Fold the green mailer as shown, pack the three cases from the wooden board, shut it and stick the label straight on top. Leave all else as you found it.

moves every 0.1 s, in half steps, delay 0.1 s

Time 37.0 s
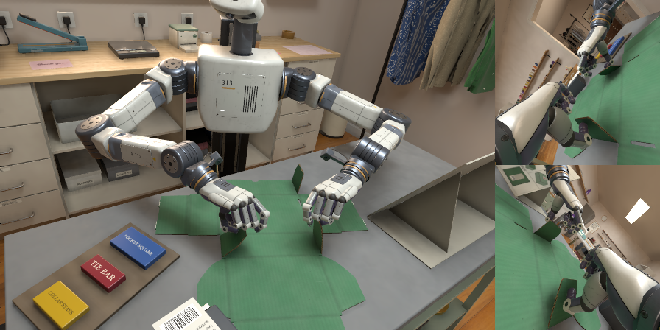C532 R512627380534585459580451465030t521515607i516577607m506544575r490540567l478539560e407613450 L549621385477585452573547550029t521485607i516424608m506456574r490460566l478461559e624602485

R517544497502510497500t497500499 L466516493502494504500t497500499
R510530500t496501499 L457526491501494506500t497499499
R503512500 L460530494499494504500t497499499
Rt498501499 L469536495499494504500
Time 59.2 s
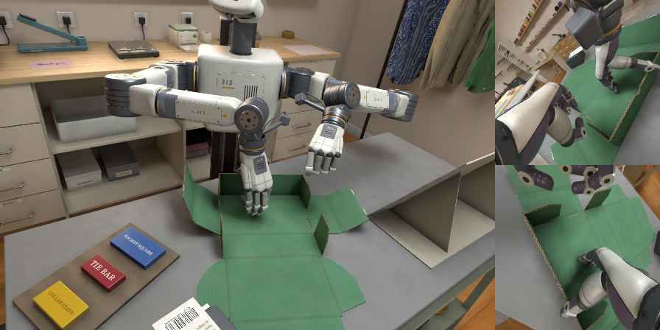C532 R513628422474588539552547429096t515488623i521604625m504605624r488607621l472604602e432577440 L550611420489598482532521592011t517472606i518435607m506457574r490459566l479461560e631588496

L501492491506470526500
Rt497507501m502523495 L501492491506470526500
Rt497506501 L500494493504472525500
Rt497505500 L502498494503482517500
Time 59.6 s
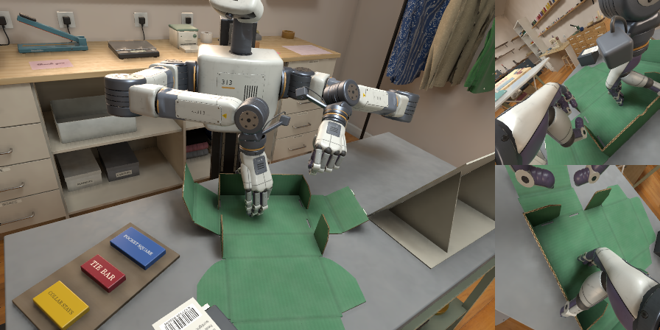C532 R513628422474588539552547429096t514488623i521604625m504605625r488607621l472604602e432577440 L549608420475595481508522597011t517472606i518435607m506457574r490459566l479461560e632589497

Rt498504500
hold
hold
Rt497503500m501523495 L500504493
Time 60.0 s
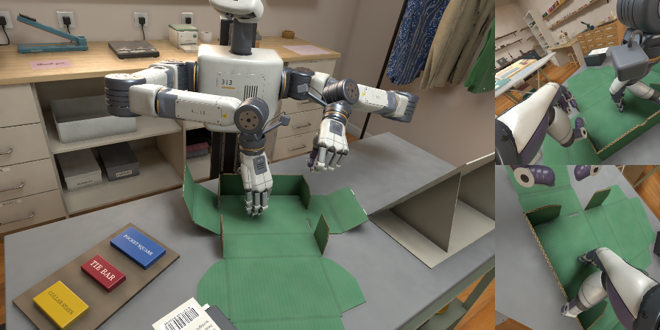C532 R513628422474588539552547429096t515490622i521604625m504604625r488607621l472604602e432577440 L549608420472594480502521598011t517472606i518435607m506457574r490459566l479461560e632589497

Rt498502500
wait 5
Rt499502500
hold
Rt499502501
hold
hold
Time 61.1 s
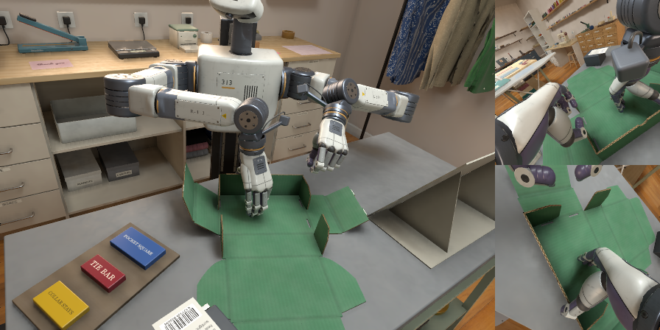C532 R513628422474588539553547429096t515489622i521604625m504604625r488607621l472604602e432577440 L549607420472594480502521598011t517472606i518435607m506457574r490459566l479461560e632589497

hold
hold
hold
hold
hold
hold
Rm500523495
hold
hold
hold
hold
hold
hold
hold
hold
hold
hold
Rm501524495
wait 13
Lt500502503i499495503m500500502
Lt501516513i498478509m499493518r500501506l500500502
Lt500539515i500460508m498466538r497486534l500498521
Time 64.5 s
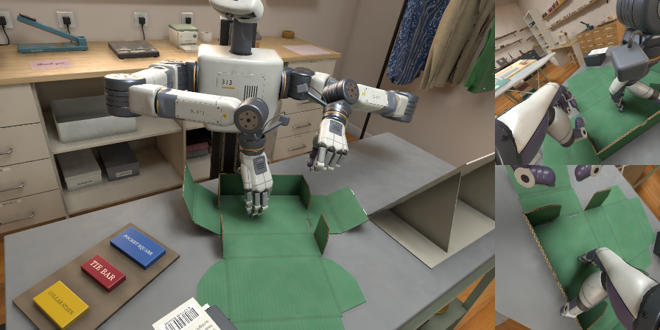C532 R513628422474588539553547429096t515489622i521604625m504604625r488607621l472604602e432578440 L549607420472594480502521598013t517473608i518432609m506457575r490459566l479461560e632589497

Lt498553503i503450500m497435537r495449548l496473543
Lt497548490i505458492m499423517r494415532l490433536
Lt497530484i504474490m500446499r499429510l491421507
Rt498504501 Lt499512490r502456490l493442486
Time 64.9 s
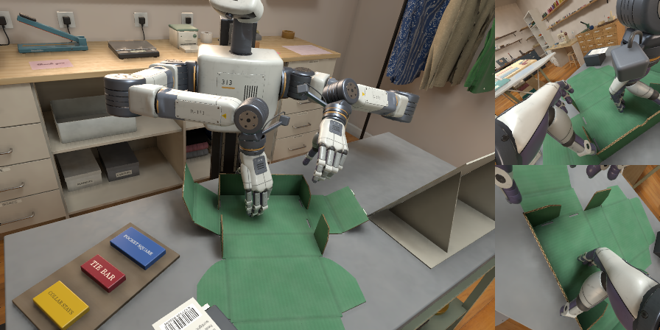C532 R513628422474588539553547429096t515489622i521604625m504604625r488607621l472604602e432578440 L549607420472594480502521598096t516523617i519382613m503399617r485416616l475437603e632589497

Lm500490495r503483491l500475484
Lt501501498l501492492
Rt498504500 Ll501495494
hold
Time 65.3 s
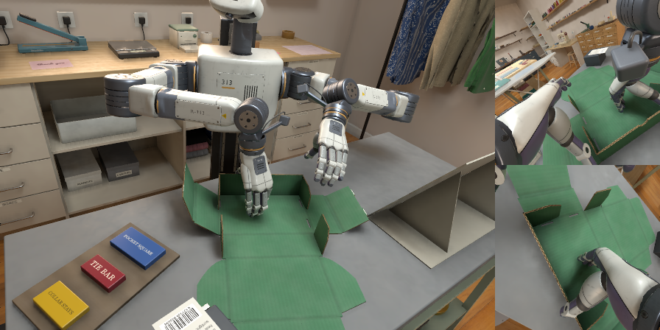C532 R513628422474588539553547429096t515488622i521604625m504604625r488607621l472604602e432578440 L549607420472594480502521598096t515536606i521371607m504370608r488370605l470379588e632589497

hold
Rt498503501
Rt498503501
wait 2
Rt499504501 L508496481509492509500t500495505i500508507m500508507r500508507l502507508
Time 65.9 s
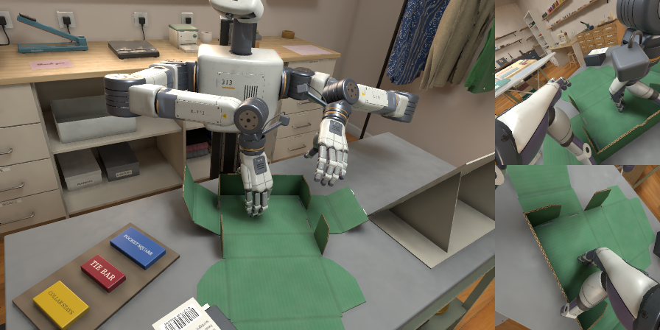C532 R513628422474588539553547429096t515489622i521604625m504604625r488607621l472604602e432578440 L549607420472594480502521598096t516536606i521371607m504370608r488369604l469375583e632589497

L515488472516484519500t500488510i500512510m500512510r500512510l503510511
L518482464519478526500m500512509r500512510l502510511
Rm501525494 L518486461519478526500t500492506i500511508m500512508r500512509l501511509
L513498450517478527500t500495504i500511508m500512508r500513508l500511508
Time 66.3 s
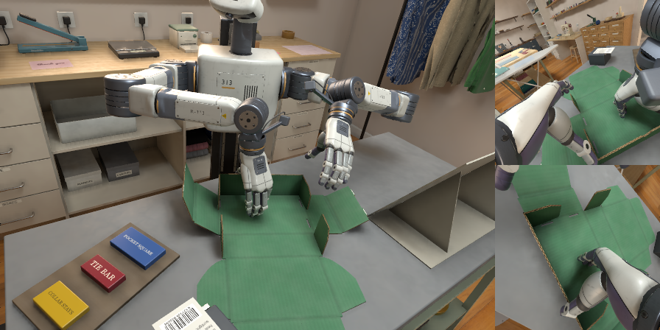C532 R513628422474588539553547429096t515489622i521604625m504604625r488607621l472604602e432578440 L551605417464592485491513599096t515527614i521381615m504380617r488380613l472384593e631588496

L508510437516478526500t500496503i500510507r500506504l500505503
L500530421511478525500t500496503m500504503r500506503l500504503
L497544412508480523500t500495502m500502501e476516461
L498564413507484517500t500493504
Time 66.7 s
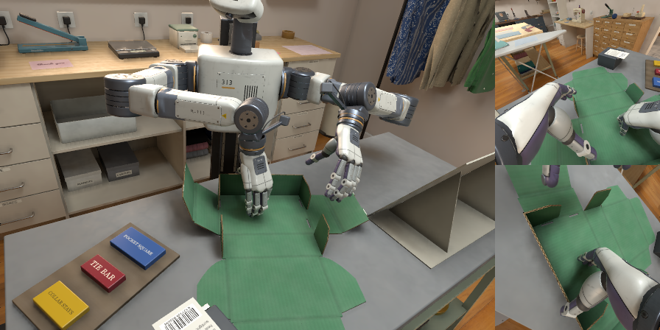C532 R513628422474588539553547429096t515489623i521604625m504604625r488607621l472604602e432578440 L552606404448585487474499597096t516520619i521392623m504391624r488391621l472393600e627591488

L503574424505490511500t500493502i500505502m500504501
L503584441501494506500t500499500i500501500m500501500
L506588457t500498501
L504586478i500498499
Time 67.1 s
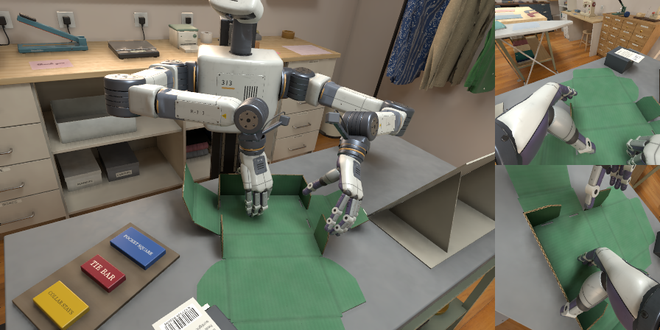C532 R513628422474588539553547429096t515489623i521604625m504604625r488607621l472604602e432578440 L551620391443581486468494595096t516514621i521396625m504394625r488392621l472395601e623598484

L502574494
L499548512
L498520523
L496500529503500500500i499498499
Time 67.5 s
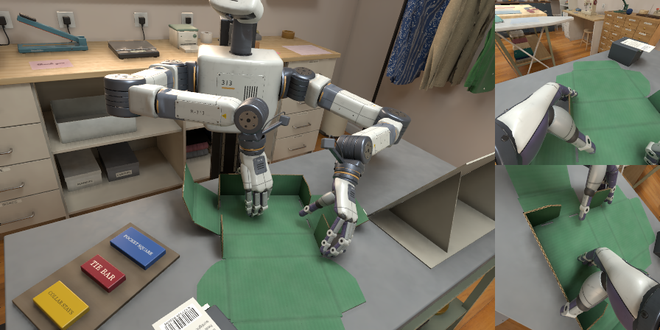C532 R513628422474588539553547429096t515489623i521604625m504604625r488607621l472604602e432578440 L552630392443581484468496595096t515513623i522393624m504393625r488392621l472395601e624601486

L496492529
L496486527i496504501e511482513
L497482525506500502500i496506502
L494480525i496506502m501506502
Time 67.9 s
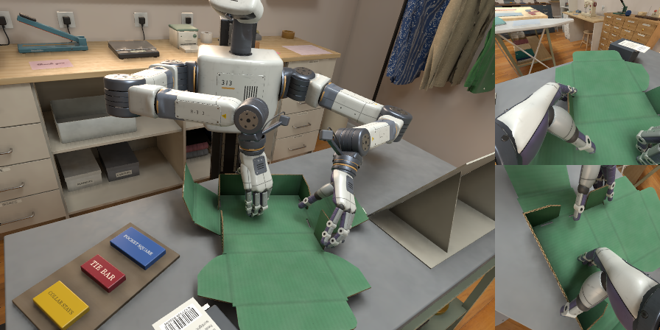C532 R513628422474588539553547429096t515489623i521604625m504604625r488607621l472604602e432578440 L551627396443581484468496595096t515513623i523390622m503388623r488392621l472395601e626600488

L494480525506500502500i497502500m501509502
L493478527m503511503
L493478527503502502500i499496498m504512503
Rm500526494 L493482530503502502500i499494497m505513503
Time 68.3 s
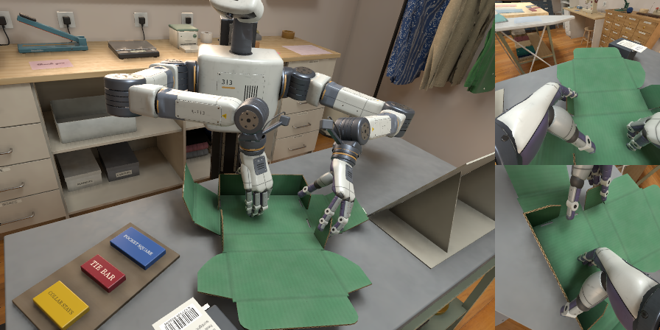C532 R513628422474588539553547429096t515489623i521604625m504604625r488607621l472604602e432577440 L551622403443581487467492594096t515513623i520400626m500387623r488392621l472395601e628597491

Rt499504500 L492484531506502502500i499492497m505513503
L494490533506502502500i499491495m505513502
L495494531506502502500i499490495m506512502
Rt500502501 L496500534506502502500i499491495m506512501
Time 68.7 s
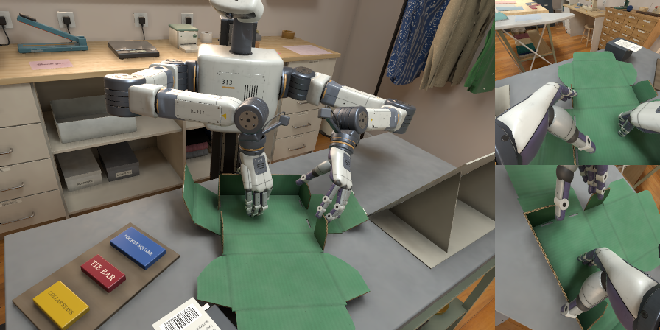C532 R513628422474588539553547429096t515491622i521604625m504604625r488607621l472604602e432577440 L550619409443581489467490594096t515513623i522394624m501392625r488392621l472395601e630595493

L493504534508502503500i497494497m506511501
Rt500503501 L494508535507502505500i496498499m506512501
Rm500527493 L496514534509502504500
L498516530i500504503m499496500
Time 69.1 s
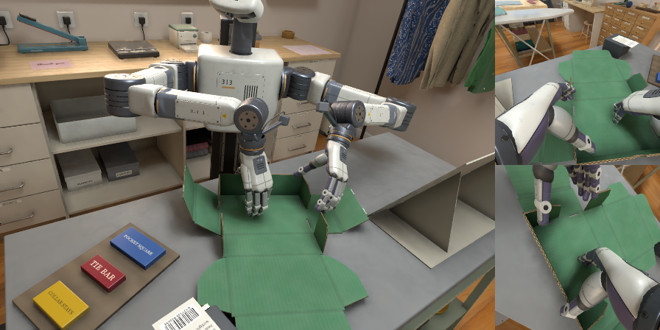C532 R513628422474588539553547429096t516489622i521604625m504604625r488607621l472604602e432577440 L548619417441580492468486594096t515513623i520388621m507402625r488392621l472395601e632595497

L499520526i501504503m498491500
L498524516489500495500m498491499
L500528507474500491500m498495499
Rm501526493 L499530502465500487500
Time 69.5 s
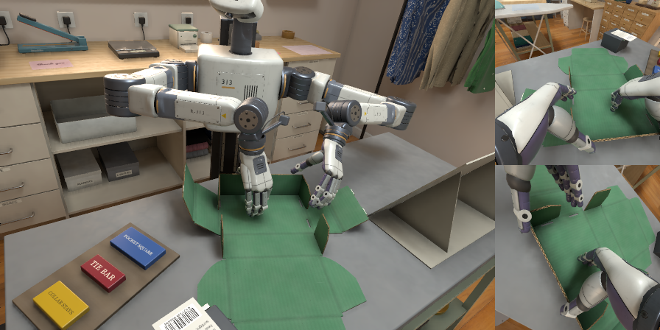C532 R513628422474588539553547429096t516490622i521604625m504604625r488607621l472604602e432577440 L548621423441581492468487594096t515513623i521392623m505394625r488392621l472395601e633596500

L498528499467498488500e509516521
L492524497479488492500t499499500e495512494
L489518492491476496500
L488510489498480499500
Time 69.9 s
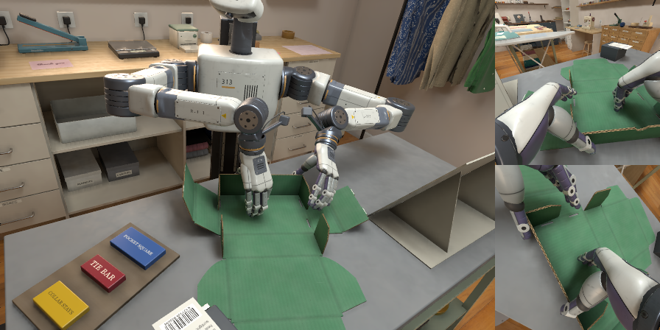C532 R513628422474588539553547429096t516490623i521604625m504604625r488607621l472604602e432578440 L547626423449581471463510592096t515514622i521393624m504393625r488392621l472395601e633600501

hold
hold
Rt499503500 Lt500499501
hold
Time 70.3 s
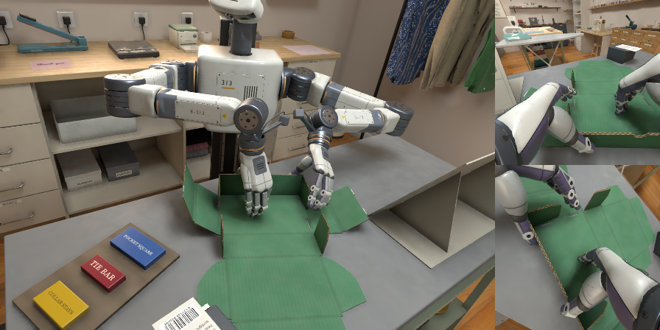C532 R513628422474588539553547429096t516491623i521604625m504604625r488607621l472604602e432578440 L546627423451581467457511590096t515514622i521393624m504393625r488392621l472395601e632601499

Rm500526494 Lt501498501
Rt499501501
hold
hold
Lt501497501
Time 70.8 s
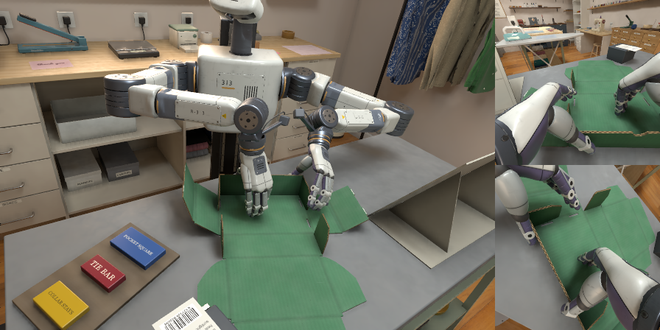C532 R513628422474588539553547429096t515491623i521604625m504604625r488607621l472604602e432578440 L546627423451581467457511590096t515512623i521393624m504393625r488392621l472395601e632601499

hold
hold
Rt500501500
hold
hold
Rt501502500 Lt501499500
hold
hold
Rt500501500 Lt500501500
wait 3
Lt500498501
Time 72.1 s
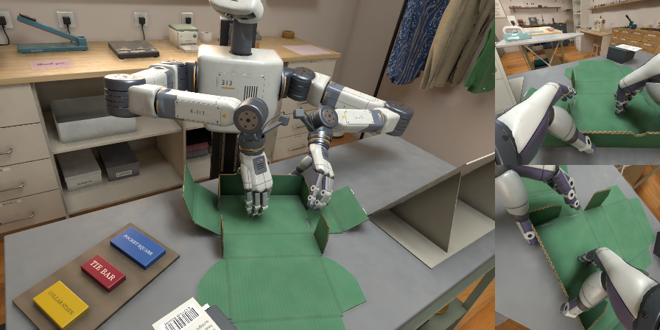C532 R513628422474589539553546429096t516492623i521604625m504604625r488607621l472604602e432578440 L546627423451581467457511590096t515514623i521393624m504393625r488392621l472395601e632601499

hold
Lt500497501
hold
hold
hold
Rt499501501
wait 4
Lt501498500
Rt499501500
hold
hold
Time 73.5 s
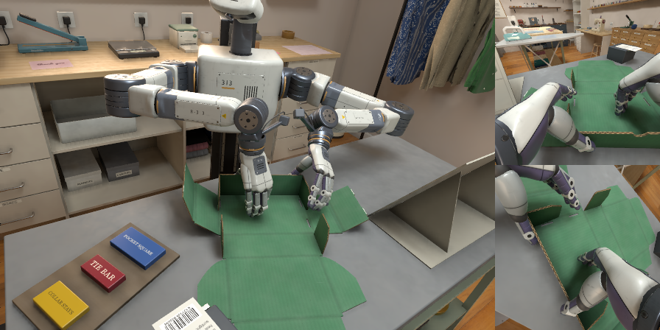C532 R513628422474588539553547429096t516491623i521604625m504604625r488607621l472604602e432578440 L546627423451581467457511590096t516512622i521393624m504393625r488392621l472395601e632601499

hold
Lt500500501
Rt499501500
Lt500501500
hold
Lt500499500
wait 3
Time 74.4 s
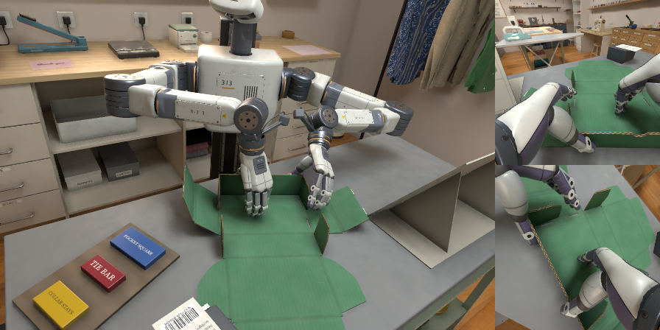C532 R513628422474589539553546429096t515491623i521604625m504604625r488607621l472604602e432578440 L546627423451581467457511590096t515513622i521393624m504393625r488392621l472395601e632601499

hold
hold
Lt500499500
Lt500498501
Lt500497501
hold
Lt500496501
hold
hold
Lt500497501
hold
hold
Rt500501500
Rm501526494 Lt500498500
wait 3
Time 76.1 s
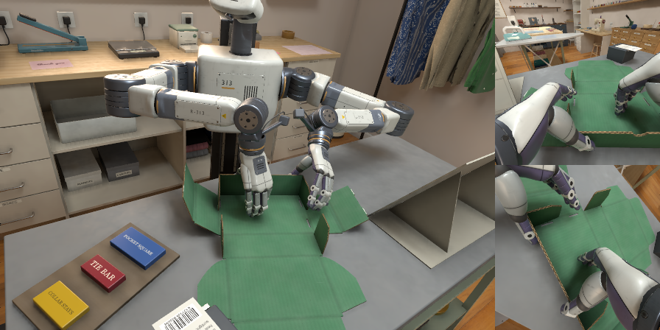C532 R513628422474589539553546429096t516491623i521604625m504604625r488607621l472604602e432578440 L546627423451581467457511590096t515511623i521393624m504393625r488392621l472395601e632601499

Rt499501500
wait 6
Lt501498500
hold
hold
hold
hold
Rm500526493
hold
Rt498501500
Rm500526494
hold
hold
L506478492509502504500
L510452490515506506500
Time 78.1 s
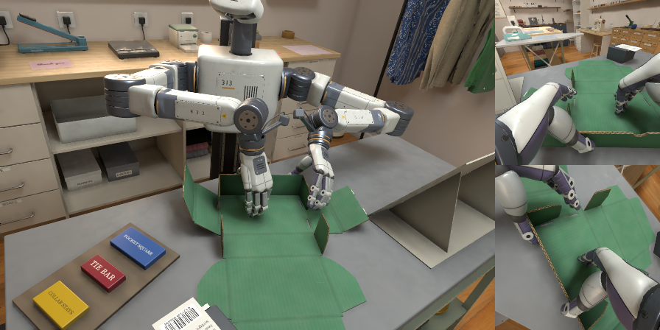C532 R513628422474589539553546429096t515492622i521604625m504604624r488607621l472604602e432578440 L546627423451581467457511590096t516510622i521393624m504393625r488392621l472395601e632601499

Rt499501500 L512438484519510508500
Rm500525494 L512442477519510508500
L511450461519508508500
L511464447515508506500t499503500
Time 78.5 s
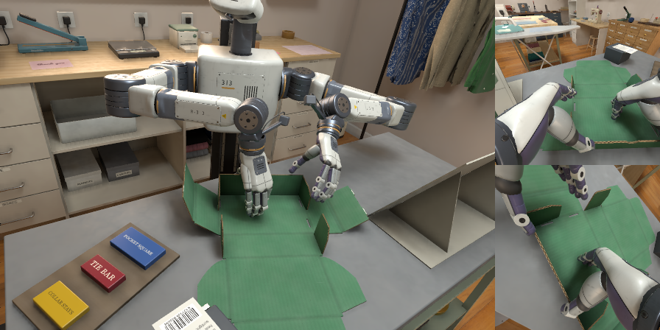C532 R513628422474589539553547429096t515491622i521604625m504604624r488607621l472604602e432578440 L548614421445581480462497593096t516509623i521393624m504393625r488392621l472395601e632594497

L512478425513506507500t499504500
Rm500525495 L514490409509506504500e472490453
L512504401508504503500e469492451
L513520403508502503500
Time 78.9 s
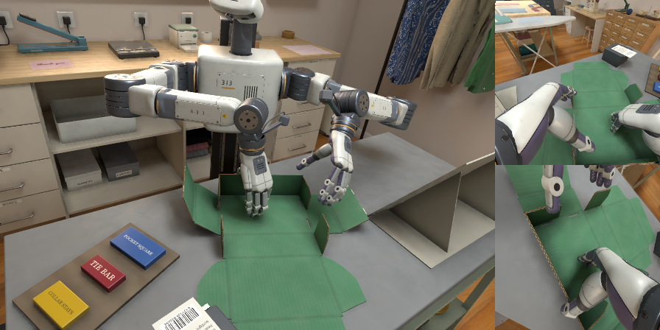C532 R513628422474589539553546429096t515491622i521604625m504604624r488607621l472604602e432577440 L550609407442581489467488594096t515513623i521393624m504393625r488392621l472395601e627592489

L511546417506502502500
L511566429504500501500
L508572447
Rm501525495 L506572467
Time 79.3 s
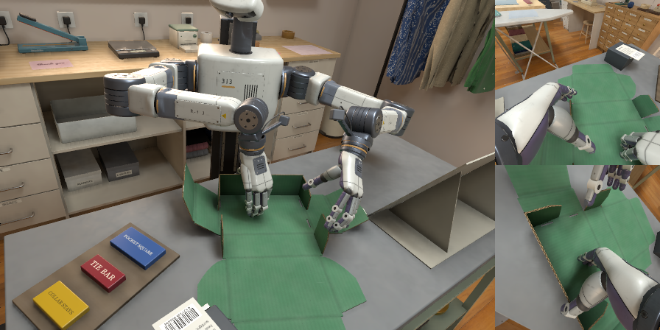C532 R513628422474589539553546429096t516491622i521604625m504603624r488607621l472604602e432577440 L551618393441580493468484594096t515513623i521393624m504393625r488392621l472395601e622596482

L503566485
Rm501525495 L502560494
L500538503502500501500
L499520512
